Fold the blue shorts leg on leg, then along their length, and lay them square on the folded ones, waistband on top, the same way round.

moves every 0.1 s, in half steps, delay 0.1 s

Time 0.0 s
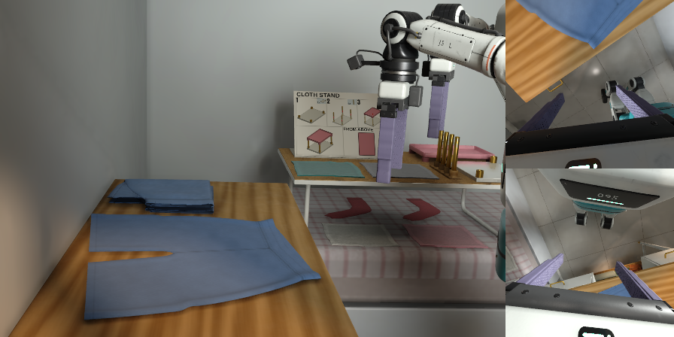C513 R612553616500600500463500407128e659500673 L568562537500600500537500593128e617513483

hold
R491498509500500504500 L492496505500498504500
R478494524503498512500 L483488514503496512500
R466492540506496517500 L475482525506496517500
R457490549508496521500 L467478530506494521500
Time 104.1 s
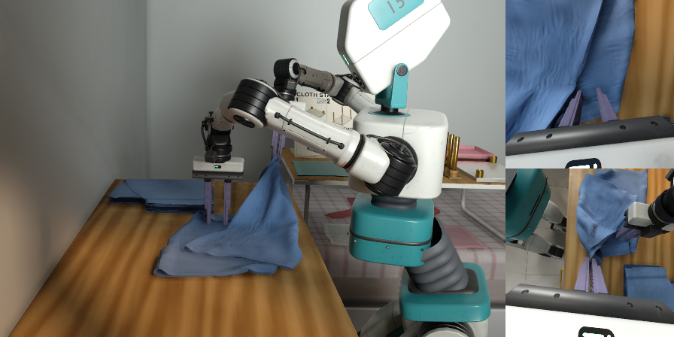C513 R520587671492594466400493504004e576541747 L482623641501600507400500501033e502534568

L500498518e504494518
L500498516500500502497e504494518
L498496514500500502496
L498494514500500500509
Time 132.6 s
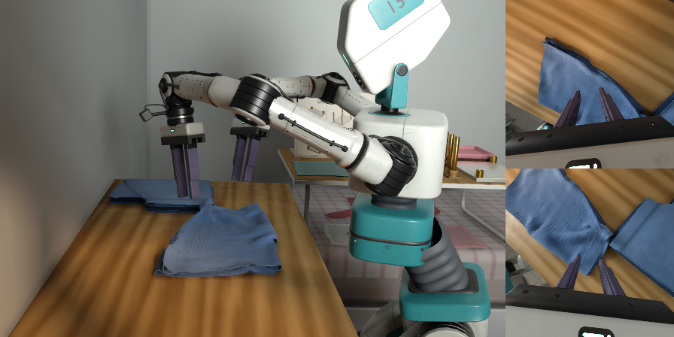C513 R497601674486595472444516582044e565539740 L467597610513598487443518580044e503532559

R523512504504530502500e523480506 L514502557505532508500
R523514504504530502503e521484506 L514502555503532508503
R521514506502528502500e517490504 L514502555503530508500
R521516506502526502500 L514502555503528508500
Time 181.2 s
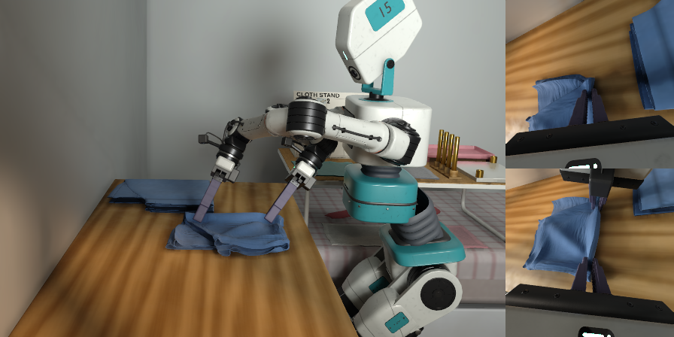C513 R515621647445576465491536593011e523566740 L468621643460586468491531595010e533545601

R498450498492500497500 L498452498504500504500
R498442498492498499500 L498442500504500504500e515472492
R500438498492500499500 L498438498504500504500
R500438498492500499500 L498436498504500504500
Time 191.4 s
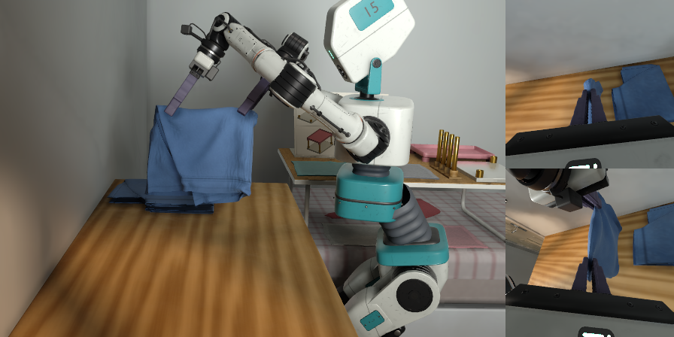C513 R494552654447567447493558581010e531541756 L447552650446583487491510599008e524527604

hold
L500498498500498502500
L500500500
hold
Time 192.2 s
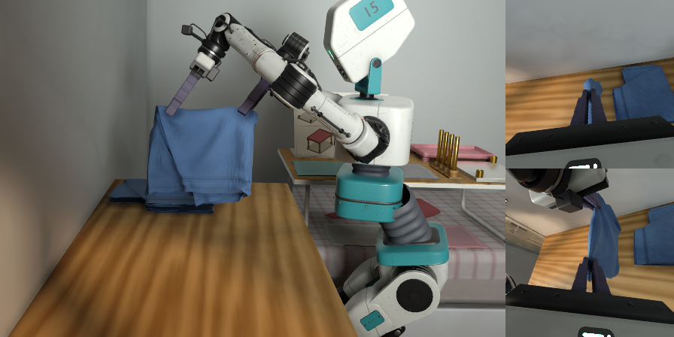C513 R495552653447567447493558581010e531541756 L448553649446583486490510599008e525528603

hold
hold
hold
hold
hold
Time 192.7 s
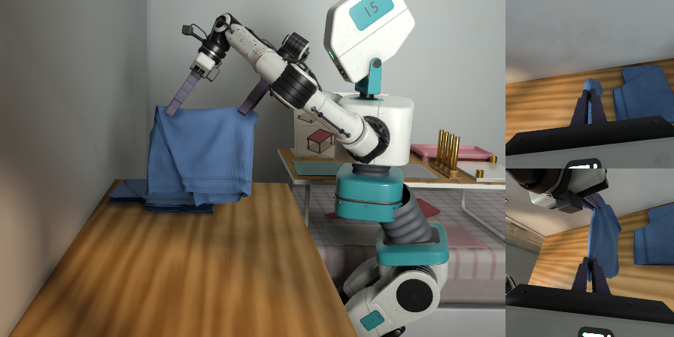C513 R495552653447567447493558581010e531541756 L448553649446583486490510599008e525528603

hold
Re503488506
Re509470513
Re514458519
Re514464517
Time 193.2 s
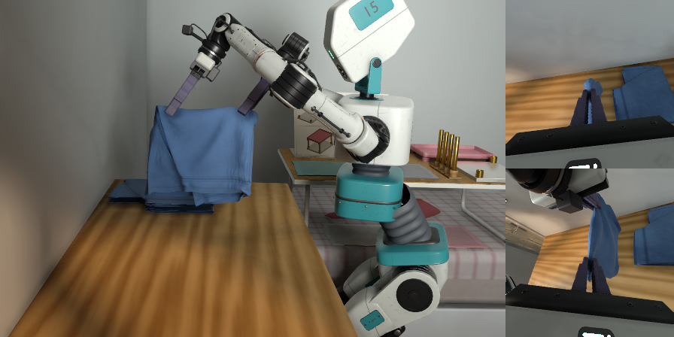C513 R495552653447567447493558581010e532538757 L448553649446583486490510599008e525528603

hold
hold
hold
B501500495
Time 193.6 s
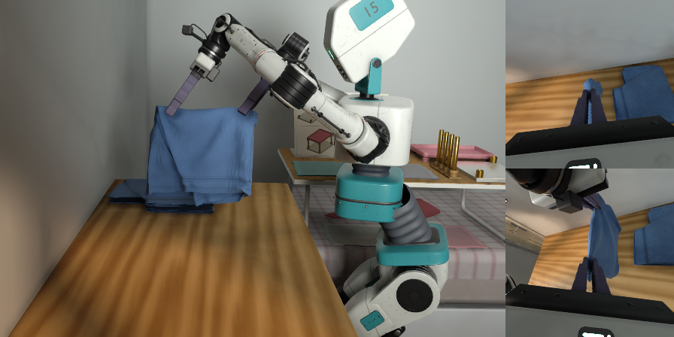C513 R495552653447567447493558581010e534533759 L448553649446583486490510599008e525528603

B503500481
L498500502 B506500465
R498500504 L498500504 B507500458
B506500465
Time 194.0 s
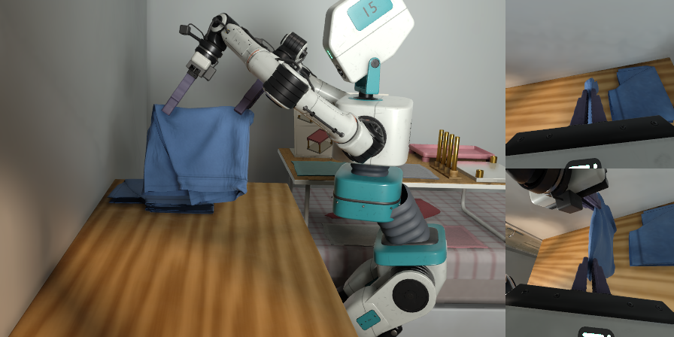C513 R490552662443567451498558581010e537533766 L442553661445583490497510599008e514528611

B503500481
R504498496 L502498496
hold
hold
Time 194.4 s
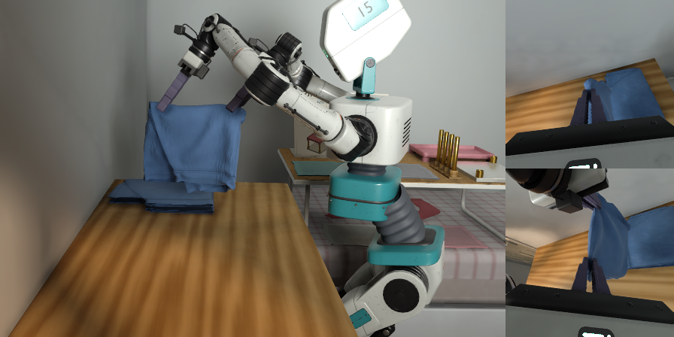C513 R486552668441567454503558581010e538533768 L439553669444583493502510599008e510528614

hold
hold
hold
R494500503 L494500501
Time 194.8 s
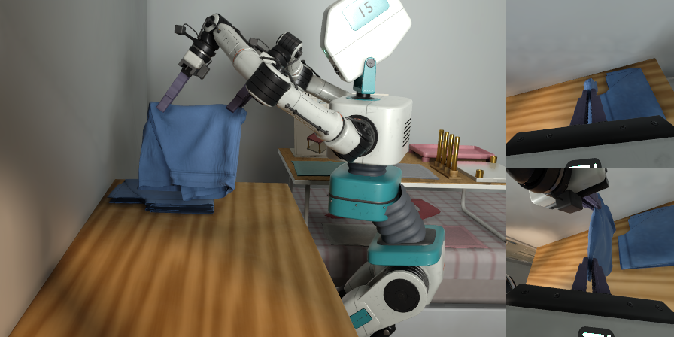C513 R487552668441567454502558581010e538533768 L439553669444583493502510600008e511528614

R487502505500498500500 L486502501500498502500
R477506509500494500500 L476506503500496502500
R467506514500494500500 L468506501500494500500
R460506516500494500500 L460506502500494500500
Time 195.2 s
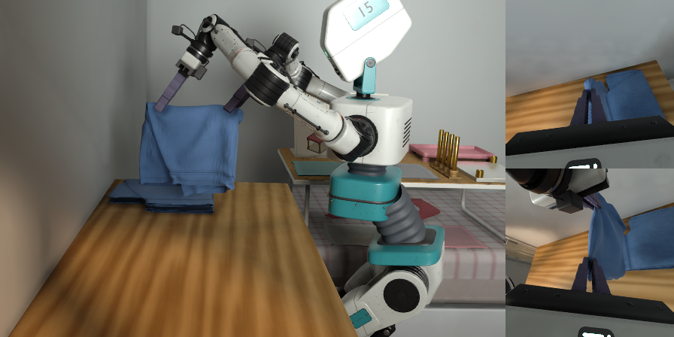C513 R484553669442567453501558582010e538535769 L437553669444582492500510600008e509528615

R456508517500492500500 L456508505500494502500
R456510517500492500500 L454508503500492502500
R456510517500492502500 L454506503500492502500
R459506514500492502500 L458506504502494502500
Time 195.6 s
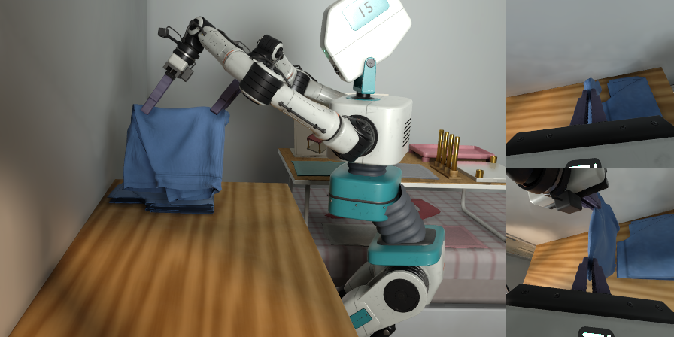C513 R474555672445567450497558582010e536539770 L427555670445583489495510599008e506528621

R465506512500494500500 L466504504502496502500
R475504509500496500500 L474502501500496502500
R485502506 L482500502
R492500503498498500500
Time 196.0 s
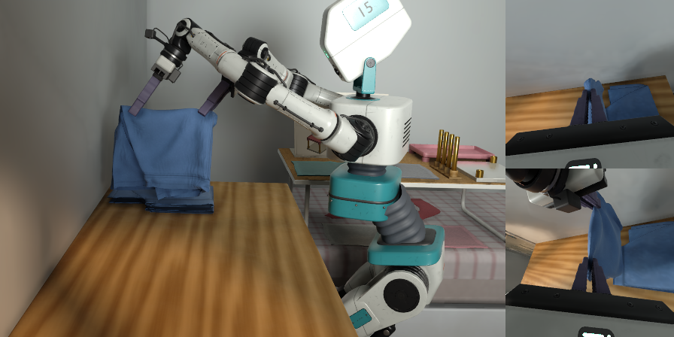C513 R466556675448567448492557582010e535542770 L419556670445583487490509599008e503529628

L498500500
hold
hold
hold
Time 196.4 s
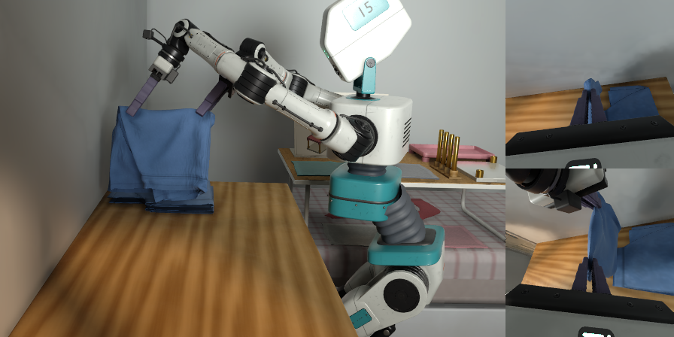C513 R465557675448567447492558581010e535543770 L418557670445582487490509599008e503529628

hold
L500496500
R500496502
hold
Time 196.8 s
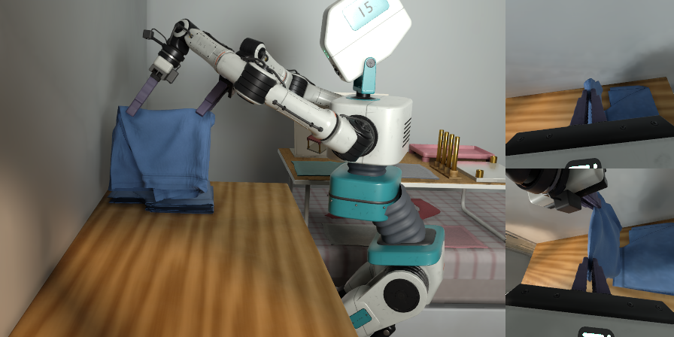C513 R465557675448567447492558581010e535543770 L418556670445582487490509599008e503529628

R502498500
hold
hold
hold
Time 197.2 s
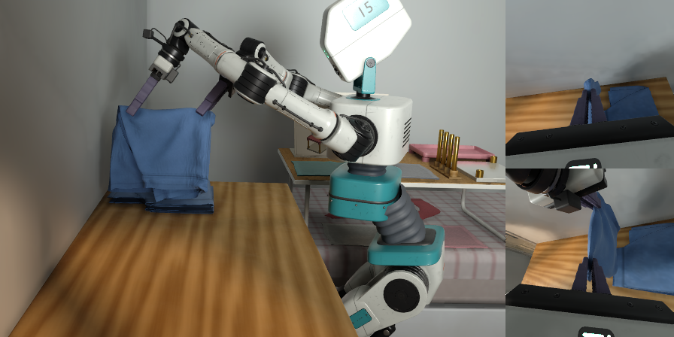C513 R465556675448567447492558581010e535542770 L418556670445582487490509599008e503529628

hold
hold
hold
hold
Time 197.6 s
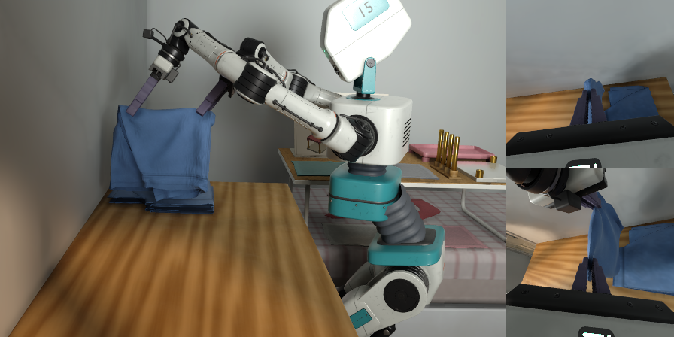C513 R465556675448567447492558581010e535542770 L418556670445582487490509599008e503529628

hold
hold
hold
hold
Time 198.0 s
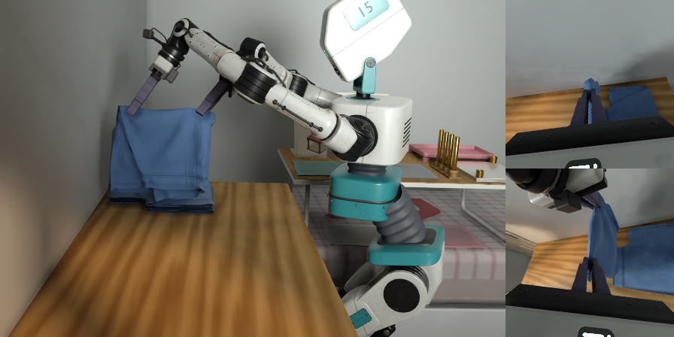C513 R465556675448567447492558581010e535542770 L418556670445582487490509599008e503529628

hold
hold
hold
hold
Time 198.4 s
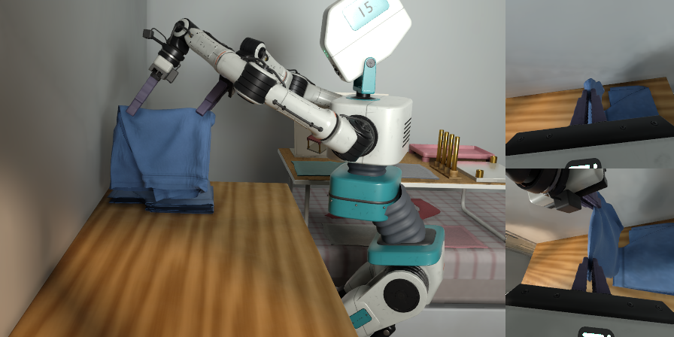C513 R465556675448567447492558581010e535542770 L418556670445582487490509599008e503529628

hold
hold
hold
hold
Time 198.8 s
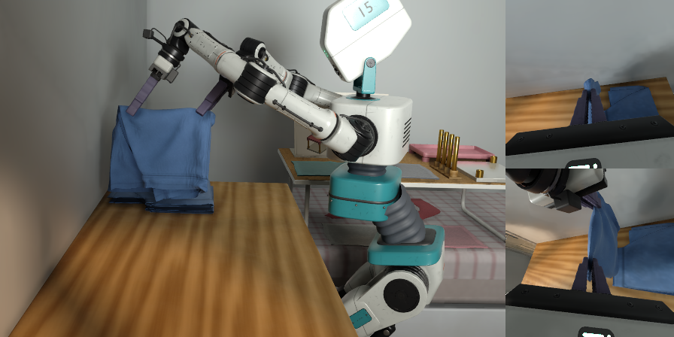C513 R465556675448567447492558581010e535542770 L418556670445582487490509599008e503529628

hold
hold
hold
hold
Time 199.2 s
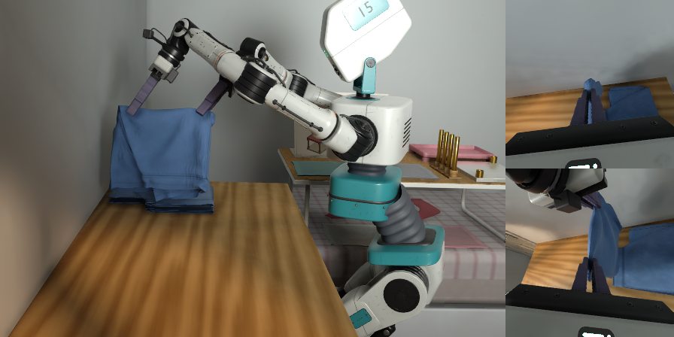C513 R465556675448567447492558581010e535542770 L418556670445582487490509599008e503529628

hold
hold
hold
hold
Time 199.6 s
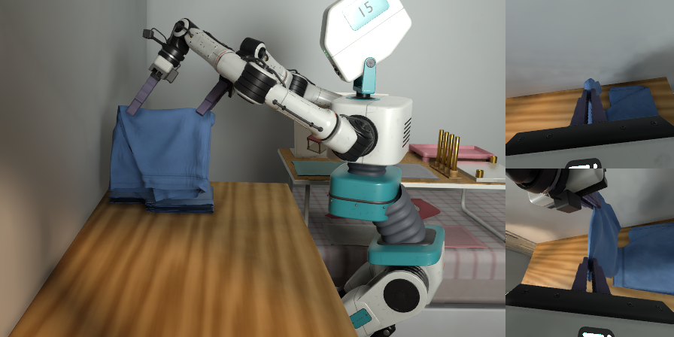C513 R465556675448567447492558581010e535542770 L418556670445582487490509599008e503529628

hold
hold
hold
hold
